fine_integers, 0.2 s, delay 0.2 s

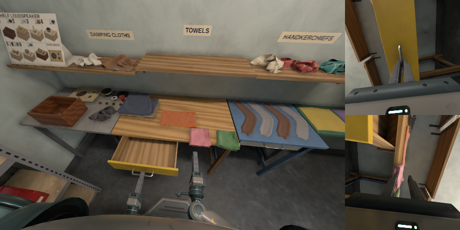R 421 -93 821, 99 -1 -11, 11 0 99, 40. L 325 218 694, 100 0 -9, -9 0 -100, 10. Base. Camera 131 9 1488, 67 7 -74, 10 -100 0
42091,-9339,82114,12917,12811,11554,3969,32501,21825,69448,-12719,12763,-11669,966,0,0,0

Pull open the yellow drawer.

42072,-9356,82123,12915,12809,11554,3969,30124,21798,69473,-12705,12790,-11640,10,-1,-9,3
